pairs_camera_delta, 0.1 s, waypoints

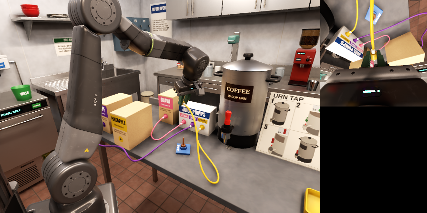R 105 -20 826, -12 67 73, -91 22 -36, 17. Camera 1396, -4 -92 -38

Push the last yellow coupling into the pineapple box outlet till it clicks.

position x=+7 y=-83 z=-26 rotation rx=+0.3 ry=+7.8 rz=+1.9 grip=-17
